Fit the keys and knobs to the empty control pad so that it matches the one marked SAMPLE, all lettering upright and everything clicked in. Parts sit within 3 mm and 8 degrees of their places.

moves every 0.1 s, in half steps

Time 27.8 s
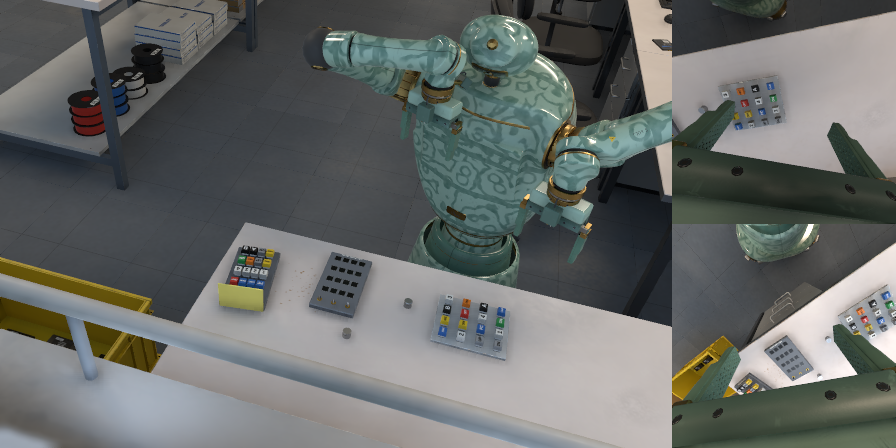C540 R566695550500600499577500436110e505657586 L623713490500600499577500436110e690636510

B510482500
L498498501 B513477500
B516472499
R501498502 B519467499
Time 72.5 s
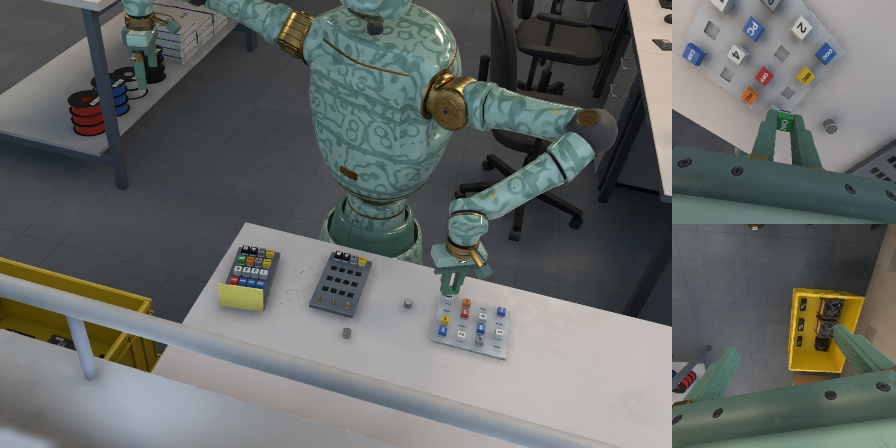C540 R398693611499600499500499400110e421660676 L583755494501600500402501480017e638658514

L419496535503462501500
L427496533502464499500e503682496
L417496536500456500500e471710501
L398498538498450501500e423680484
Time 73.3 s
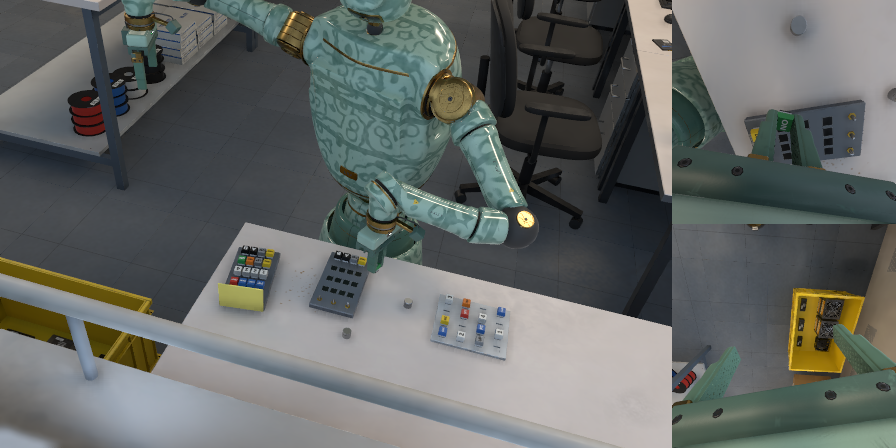C540 R398693610499600499500499400110e421660676 L538755512500600500442500418017e612713504

L398508541498448501500
L406508539500452500500
L427506529501462502500e420516496
L451504519499474503500e448512503
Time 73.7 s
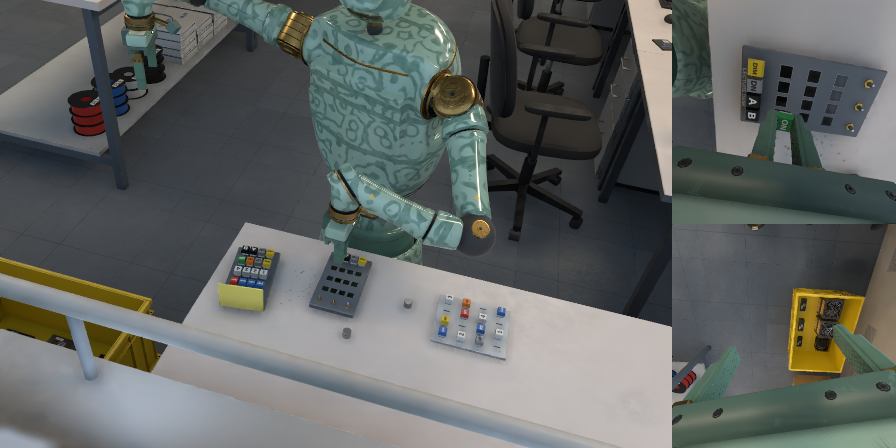C540 R398693610499600499500499400110e421660676 L521756519500600499468499405017e590716501

L477502511499486503500
hold
hold
hold
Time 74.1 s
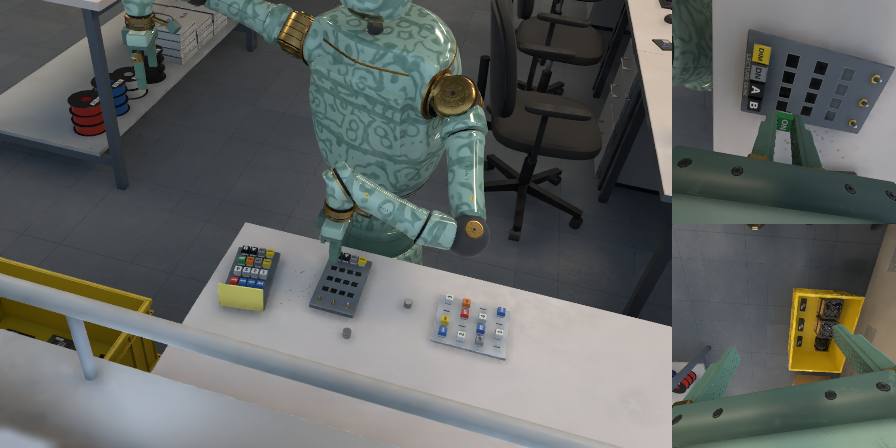C540 R398693610499600499500499400110e421660676 L517756520499600499473498404017e587717501

L502510504
L503520505
L502522504
L501522502
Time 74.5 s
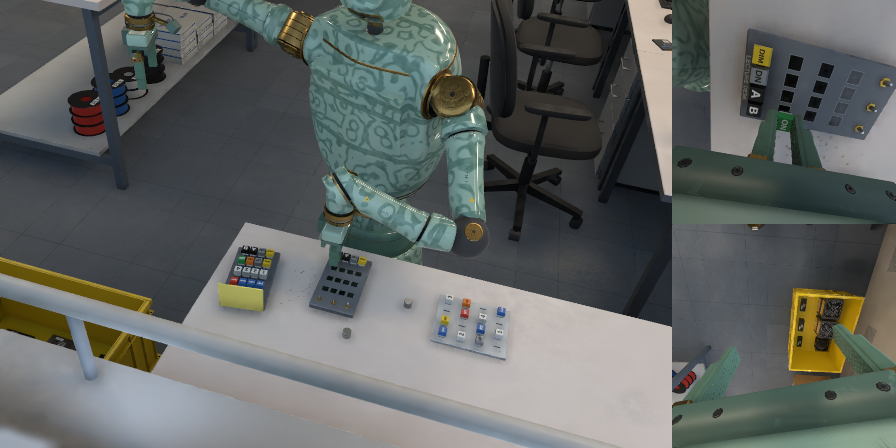C540 R398693611499600499500499400110e421660676 L518760521499600499474498404017e587720503

L501518502
L501516502
L500516500
L500516500
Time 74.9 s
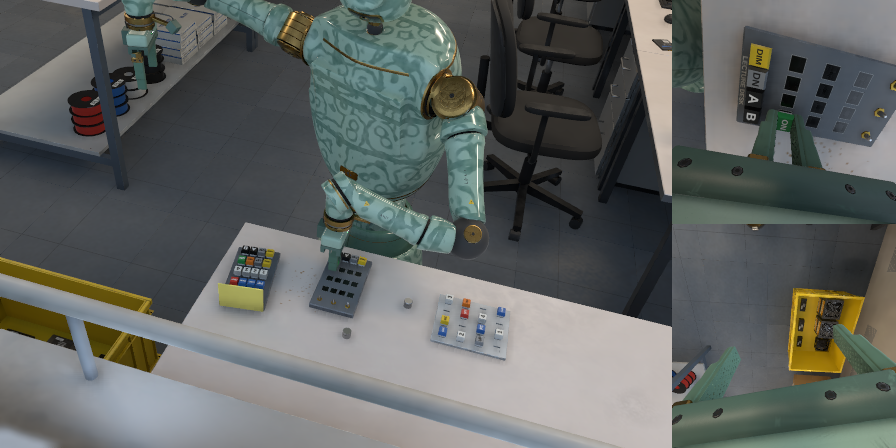C540 R398693611499600499500499400110e421660676 L518764521499600499474499404017e588722505

L503514501
L504516500
L504518500
hold
hold
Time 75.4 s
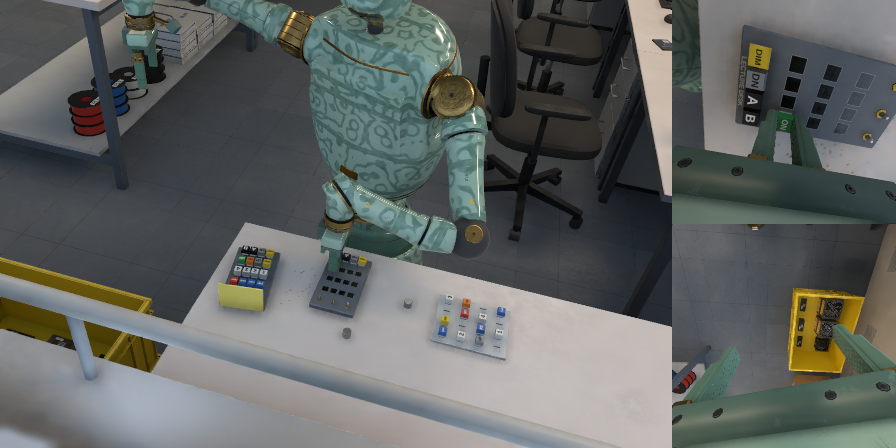C540 R398693611499600499500499400110e421660676 L518765521498600498474498404017e589723505

L503508501
L500502500502500499510e497506504
L500500500
hold
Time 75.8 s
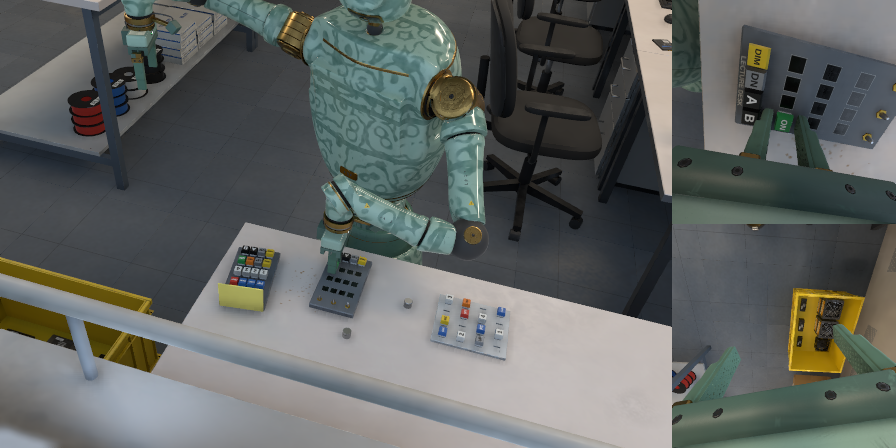C540 R398693610499600499500499400110e421660676 L518765521499600499474499404027e588724505

hold
L501496502
L500490500
L500484500
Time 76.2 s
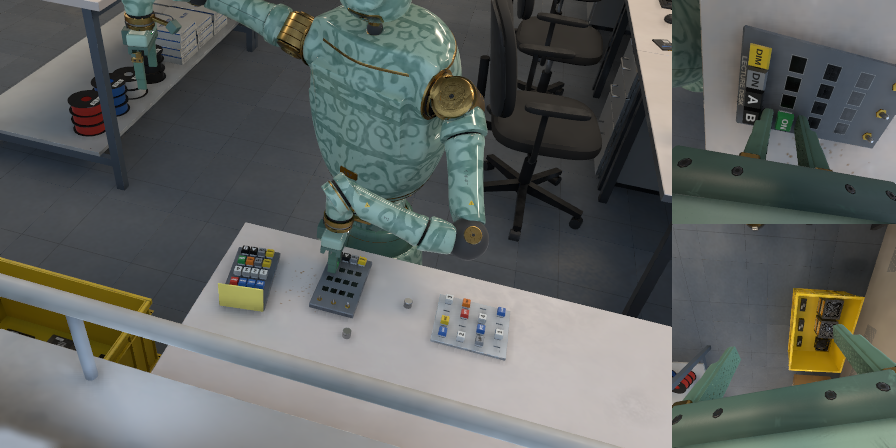C540 R398693610499600499500499400110e421660676 L518764521499600499474499404027e588723505

L501474502499498498500
L506468499499502498500
L533474491500518500500
L565482482502536499500
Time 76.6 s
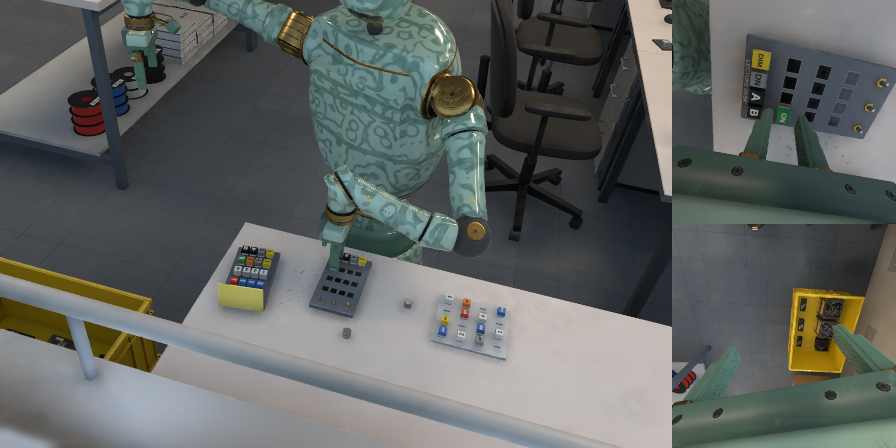C540 R398693611499600499500499400110e421660676 L520758520499600499469499405027e590719502

L593484473502554499500e600486509
L612484466502568499500e624480522
L620488464502574499500e633464531
L622492463502574499500e634446538
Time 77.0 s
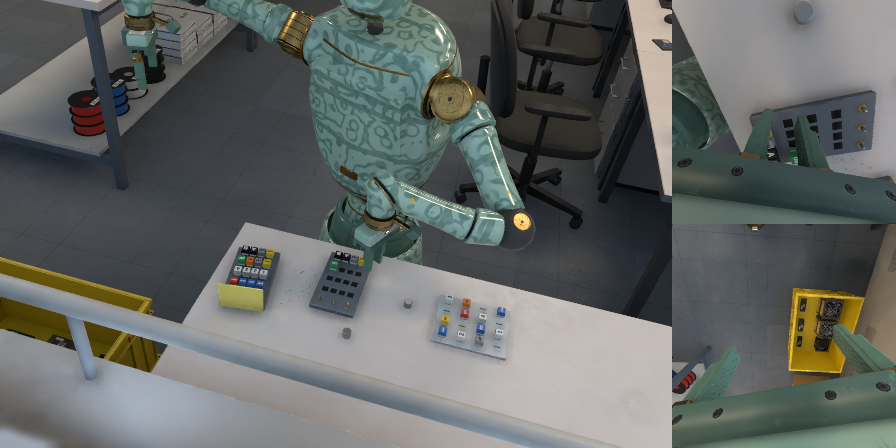C540 R398693610499600499500499400110e421660676 L543755513499600500429500429027e615713506

L620498464502572499500e629424542
L619502465502568499500e619378536
L605504469500560500500e586322516
L587506473500554500500e530286497
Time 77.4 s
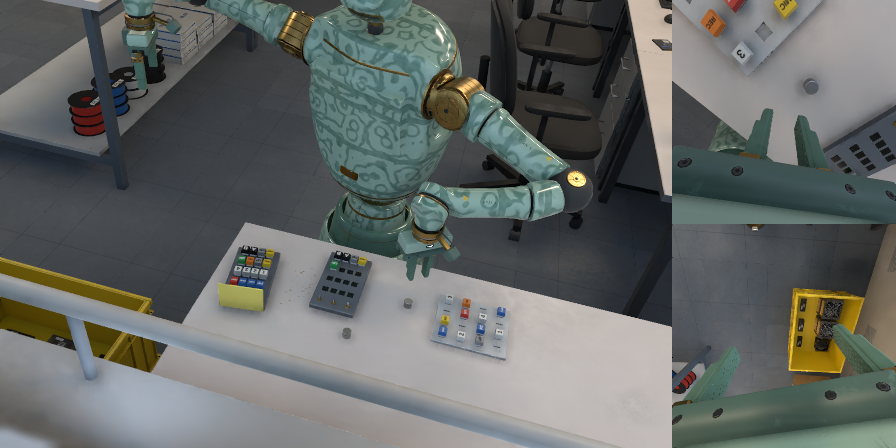C540 R398693610499600499500499400110e421660676 L569756505501600501404501471027e639687513

L578506473500550500500e491298495
L587506469500550500500e487346515
L600510467498554501500
L586510472499548503500
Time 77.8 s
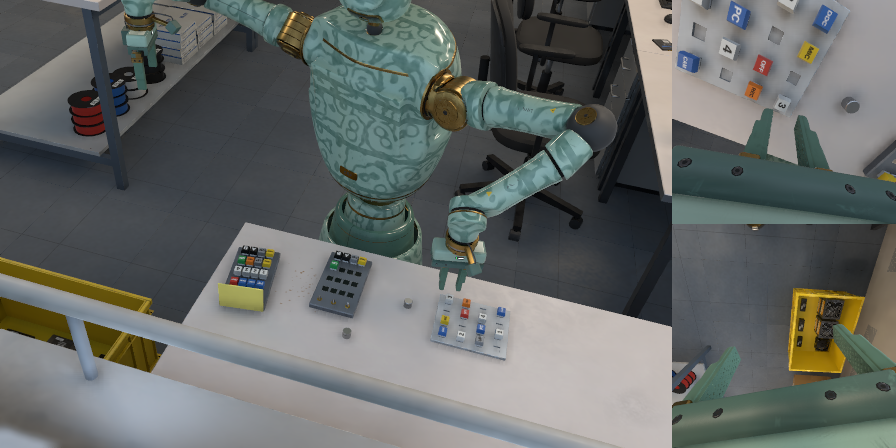C540 R398693611499600499500499400110e421661676 L587758499502600500401502511027e637654515

L561506479500534500500
L532504489500518500500
hold
L501500502500502500500
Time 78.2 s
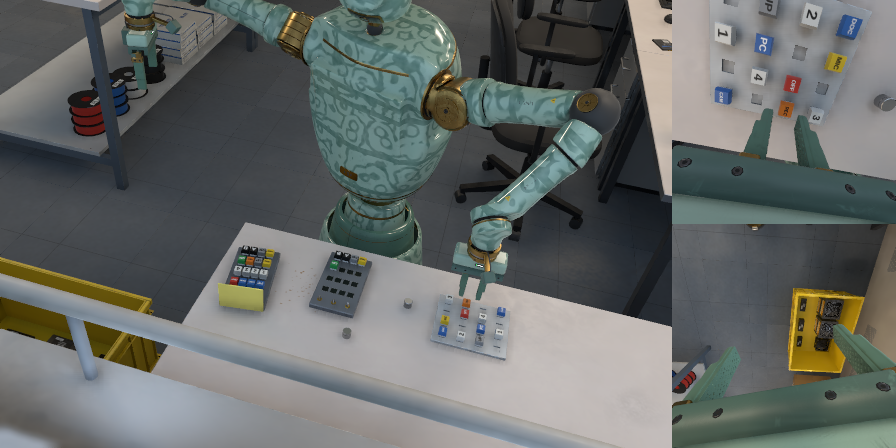C540 R398693610499600499500499400110e421660676 L595759496501600500404501527027e638649518

hold
hold
L497510499
L496522497
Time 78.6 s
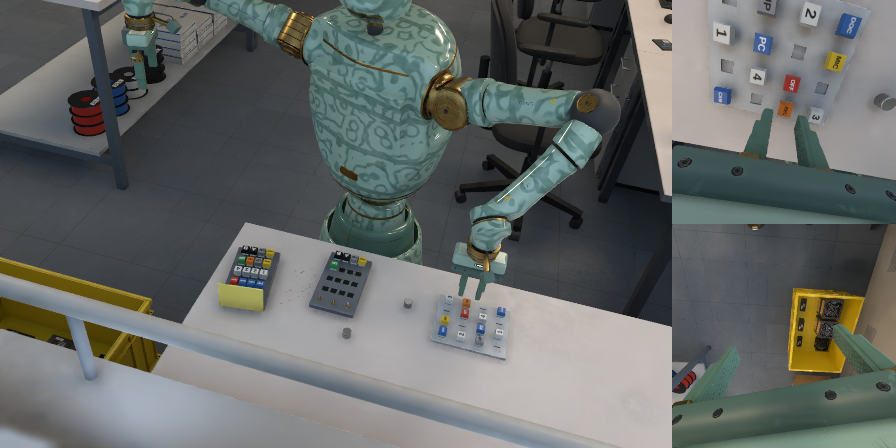C540 R398693611499600499500499400110e421660676 L595760496502600500404501528027e638650517

L497528499
L500528500
L500522500
L500514500
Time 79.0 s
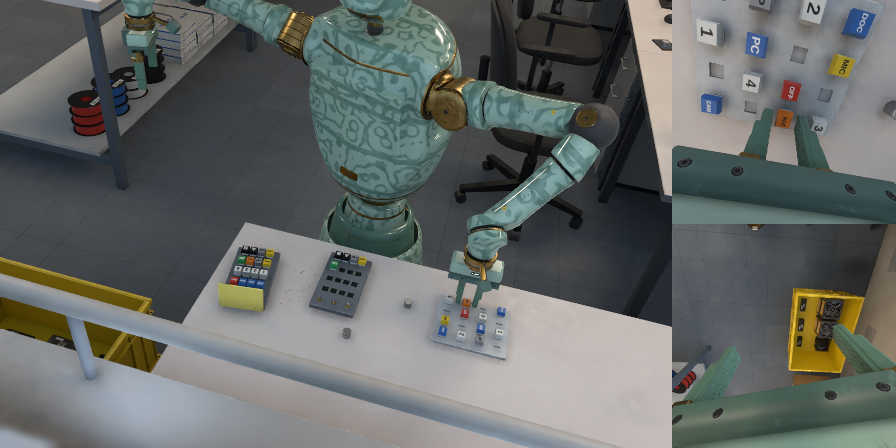C540 R398693610499600499500499400110e421660676 L595766496502600501404501528027e639656515

L500506500
hold
hold
L500500500500500500473
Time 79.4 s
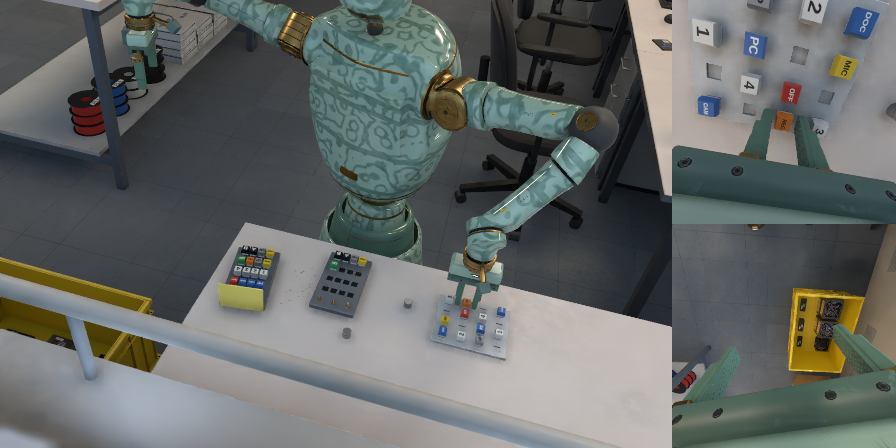C540 R398693611499600499500499400110e421660676 L595767496502600500404501528027e639657515

hold
hold
hold
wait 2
L500488500
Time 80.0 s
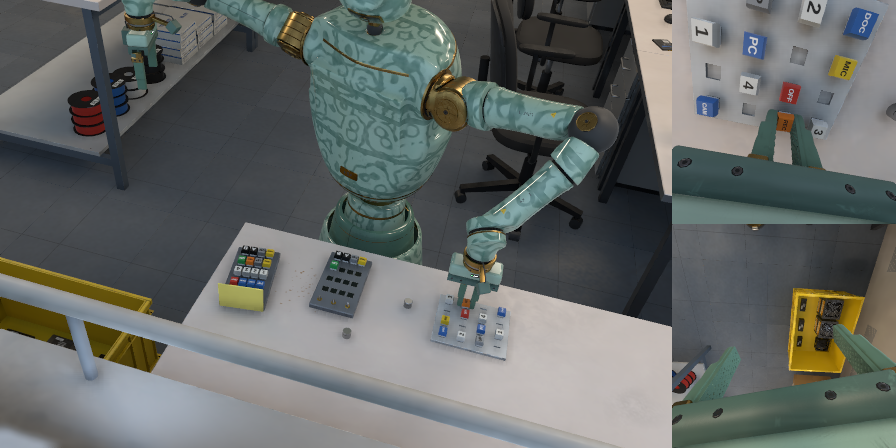C540 R398693610499600499500499400110e421660676 L595767496502600500404502528017e639657515

L501476502
L501464502
L496458502500498500500
L471466509500482500500
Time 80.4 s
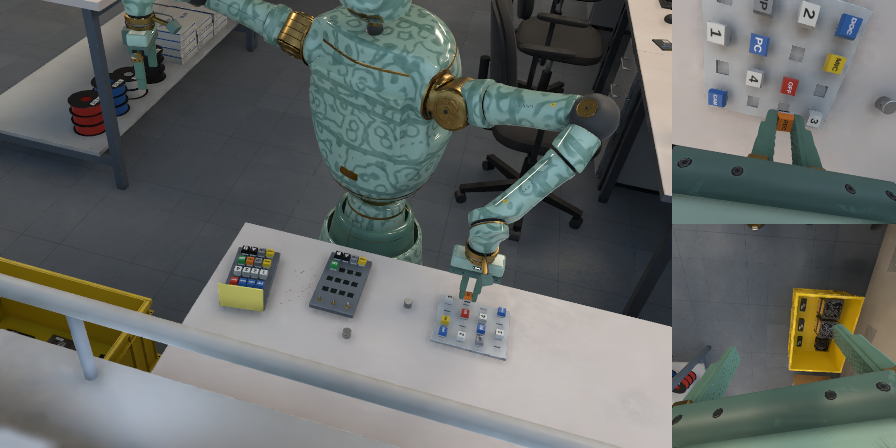C540 R398693611499600499500499400110e421660676 L594760496502600500404502527017e638650517

L443480521502464499500
L413488531502448499500
L396486537502440499500e505610469
Re498500501 L409488533500446500500e516650483
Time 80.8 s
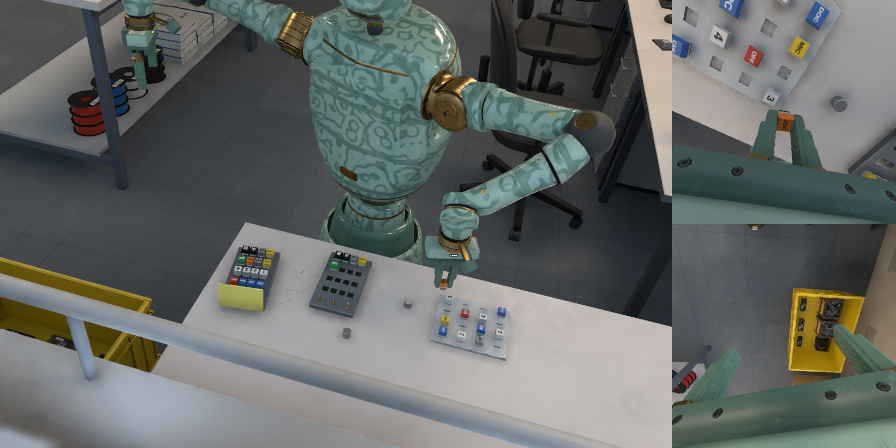C540 R398693611499600499500499400110e421660676 L577756502502600501400502492017e637662512

L437492522498460501500e518680509
L452496516498466501500e499670516
L450496515500470500500
L439498521500462500500
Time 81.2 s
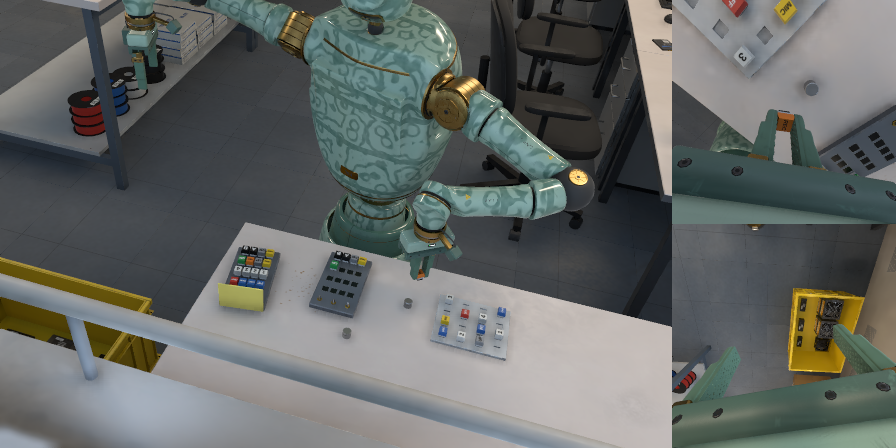C540 R398693610499600499500499400110e421661676 L565755506501600501407501464017e637695513

L414498528500444500500
L392498534497432499500
L386502535497428499500
L390506533498428501500
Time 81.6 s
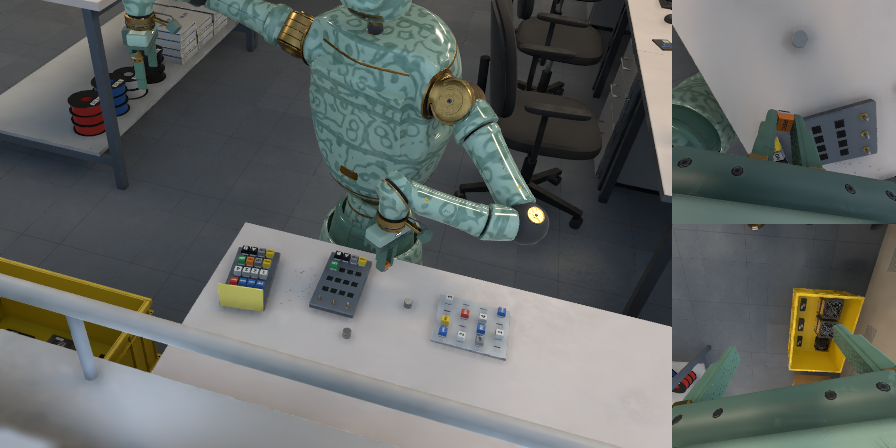C540 R398693610499600499500499400110e421660676 L543755513500600500432500426017e615713506

L398508534499432503500
L414508528499442503500
L436506520500458500500
L461504512501472502500
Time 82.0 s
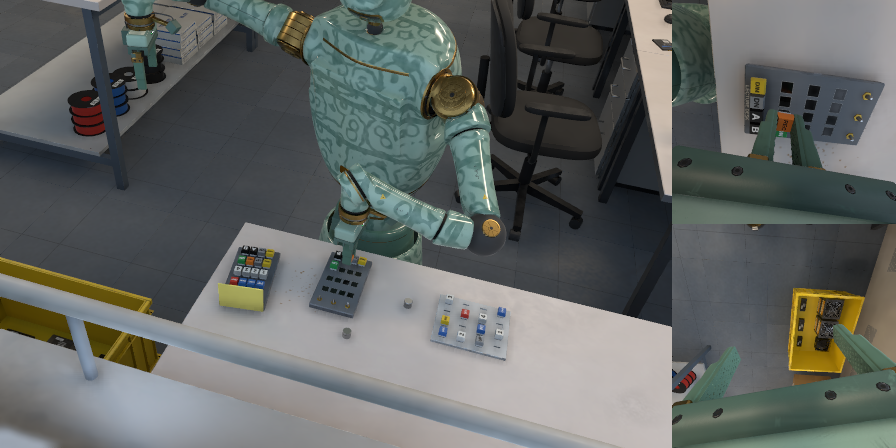C540 R398693610499600499500499400110e421660676 L526756518499600499465499406017e594716501

hold
hold
L502498499500500500500
hold
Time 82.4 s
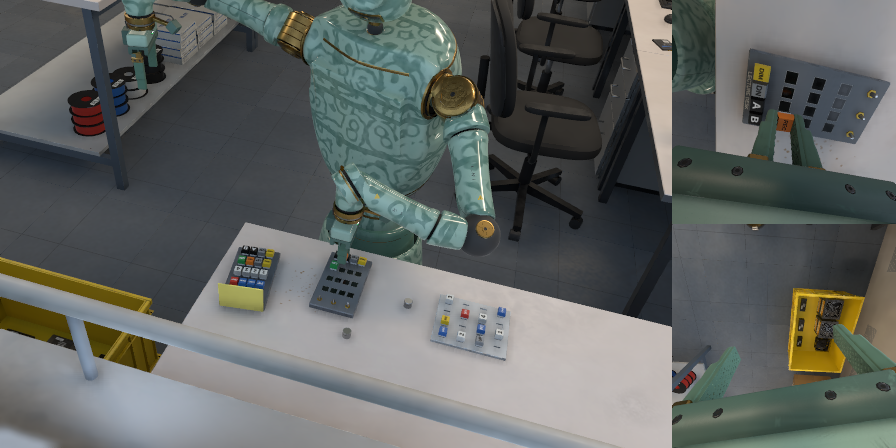C540 R398693610499600499500499400110e421661676 L522756519499600499473499404017e592717501

hold
L500510500490498503500
L500520500481498507500e503526516
L501524502485500505500e505528520
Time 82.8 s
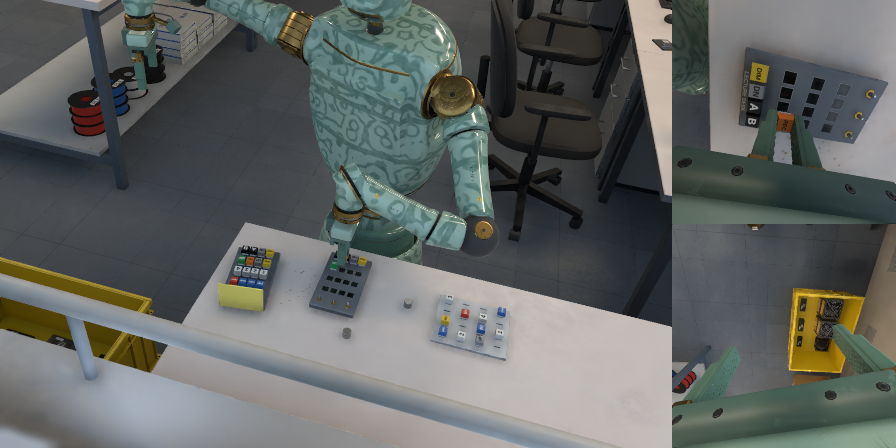C540 R398693610499600499500499400110e421661676 L522758519498600495474494404017e592719503

L500522500
L500520500
L501518502
L500514500
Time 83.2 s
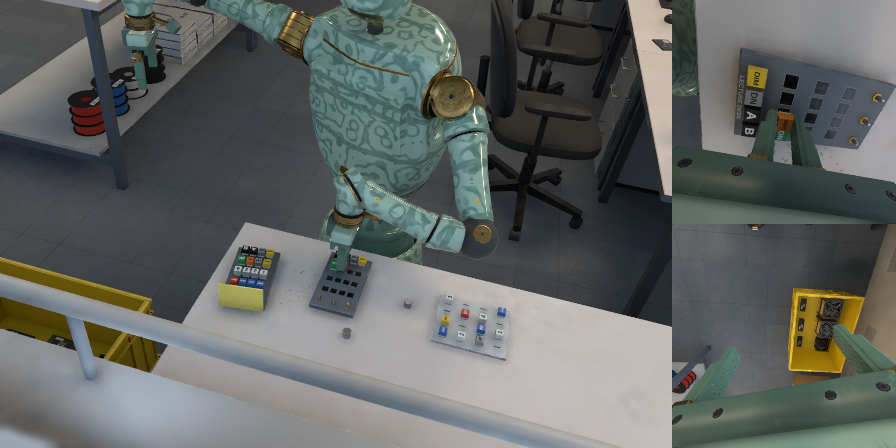C540 R398693610499600499500499400110e421661676 L522763519496599490474489404017e593723505

L501514502
L503516501
L503522501
hold
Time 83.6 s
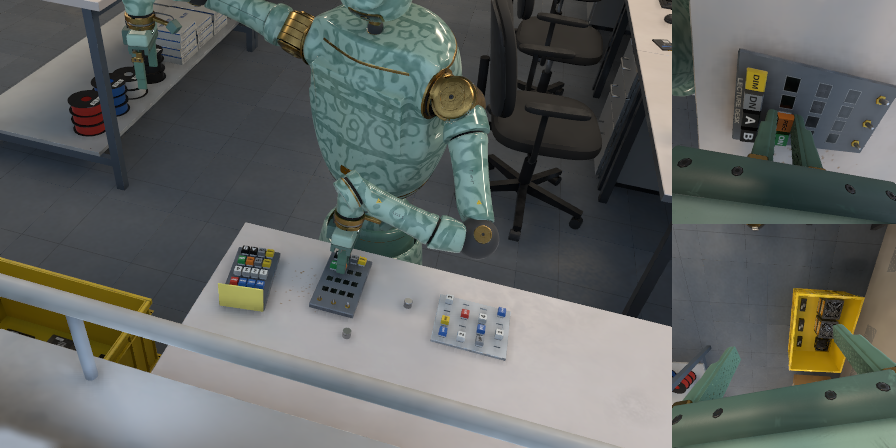C540 R398693611499600499500499400110e421660676 L523765519496599489474489404017e594724507

hold
hold
L501508502
L498502501502500499510
L498500501
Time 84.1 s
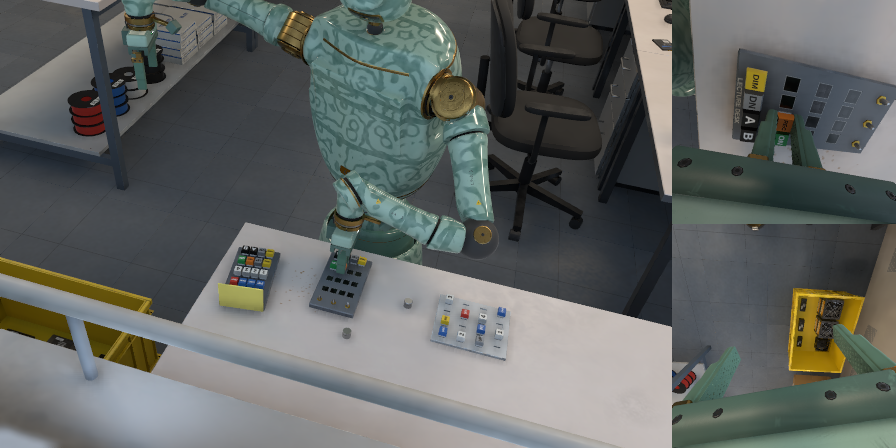C540 R398693610499600499500499400110e421661676 L523765519496599490474489404019e594723506

hold
hold
L500496500
L500490500
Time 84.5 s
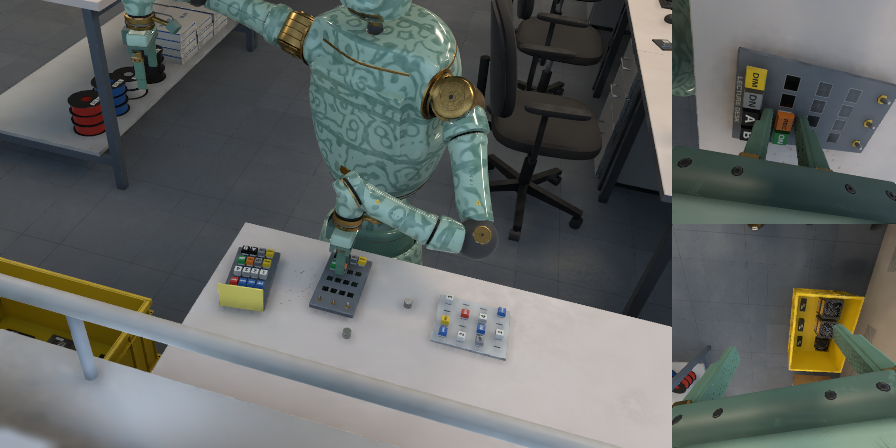C540 R398693611499600499500499400110e421661676 L522765519496599490474490404027e594723506

L501482502
L503474501
L505468497500502500500
L525472483502514499500e526484494
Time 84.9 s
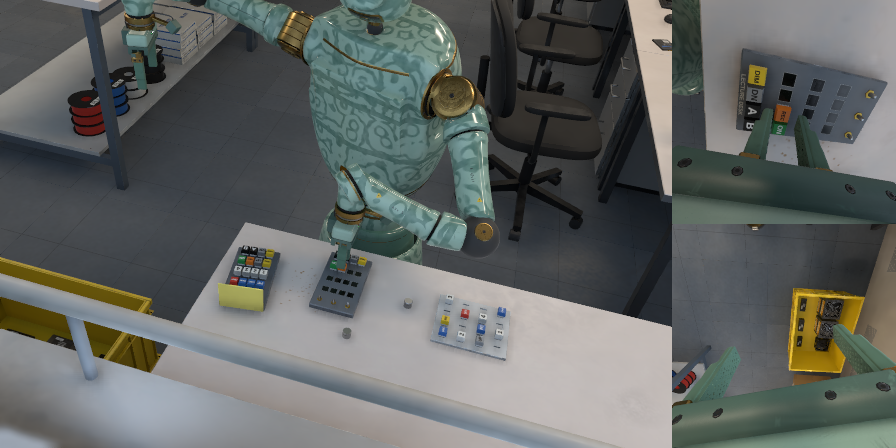C540 R398693611499600499500499400110e421661676 L523759519496599490472489405027e593720504

L551484467502530499500e563488505
L576488450504546498500e597480513
L593486439504558498500e615464518
L599486434504562500500e619452525
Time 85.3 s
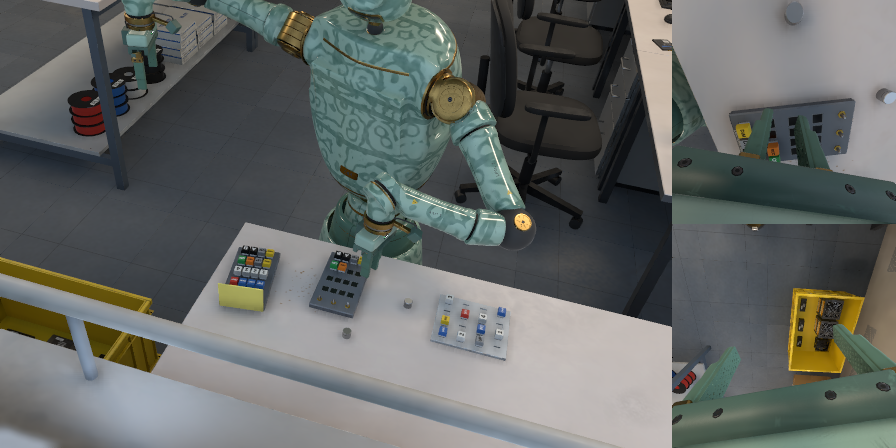C540 R398693610499600499500499400110e421660676 L538756509495600494445492417027e612715506

L598488432504564500500e609440527
L598492432504564498500e595428527
L600496432502564499500e584416526
L602502431502564499500e571406523
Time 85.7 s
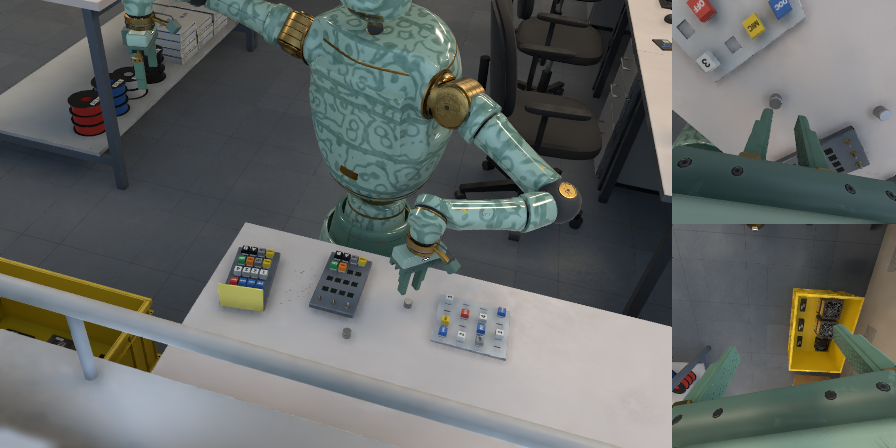C540 R398693611499600499500499400110e421661676 L563755492494600500411495455027e633700512

L601506433504562498500e552372511
L594508437504558498500e515332490
L591506436502556499500e493350490
L591506436500554500500e490410498
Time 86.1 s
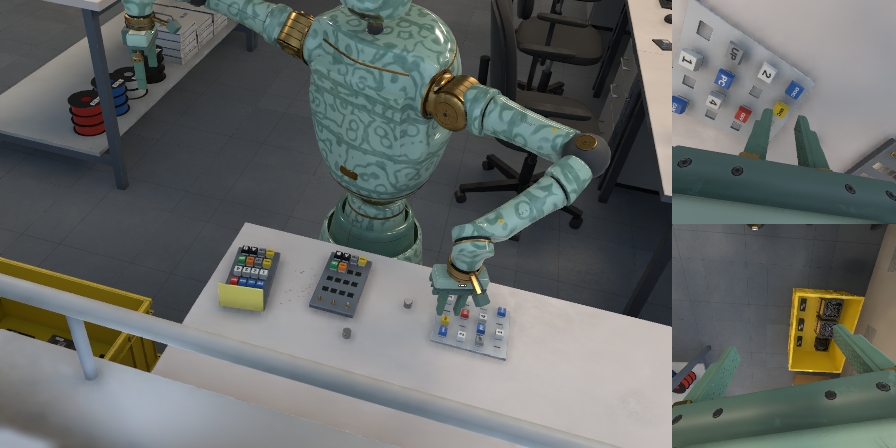C540 R398693611499600499500499400110e421661676 L583757479497600505400498497027e638670512

L590508439500554500500e501462506
L574510451501544497500e501494502
L552508466501532497500e504504503
L528506484502518499500
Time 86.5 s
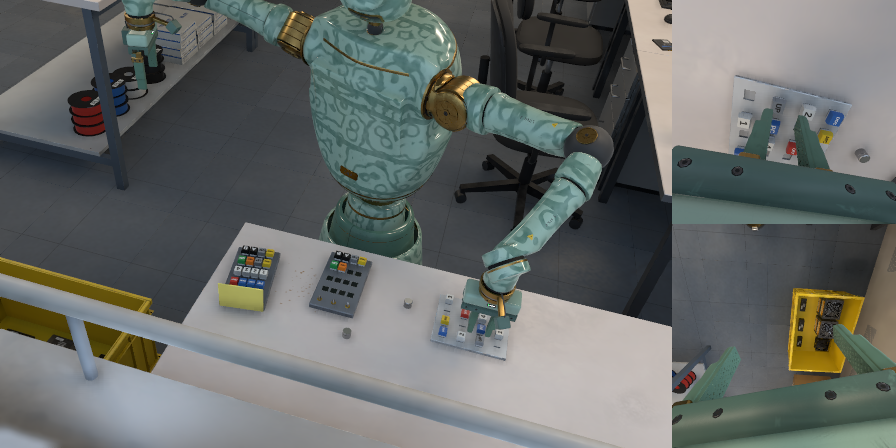C540 R398693610499600499500499400110e421661676 L597759470500600508403498526027e638666512

L511502495
hold
hold
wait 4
L498498501
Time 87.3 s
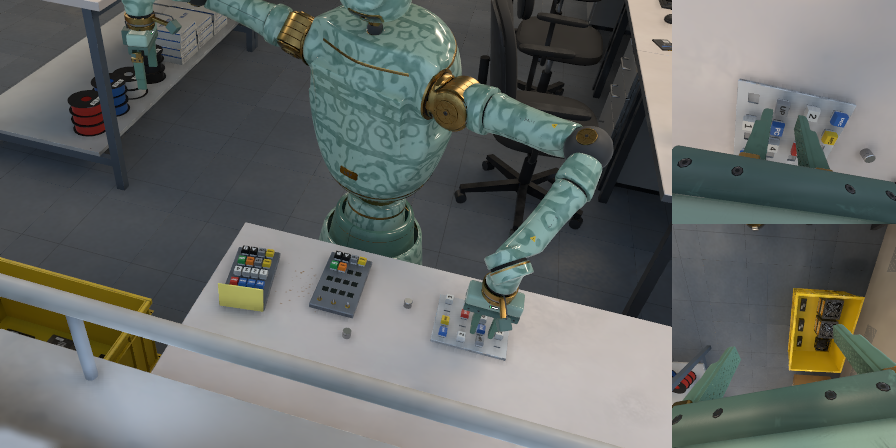C540 R398693610499600499500499400110e421661676 L598759469500600508404498527027e639667512

hold
hold
L505514502
L507526501498502501500
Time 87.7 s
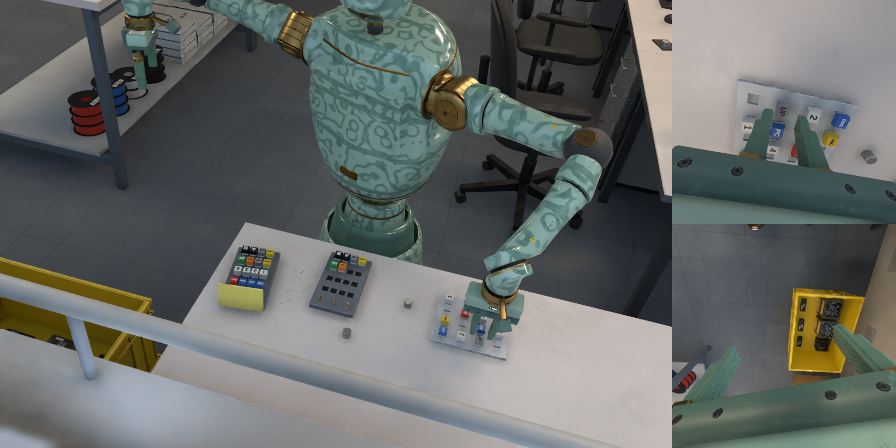C540 R398693611499600499500499400110e421661676 L598760469500600508404498527027e639668512

L504530500
L502528499
L500522500
L500512500
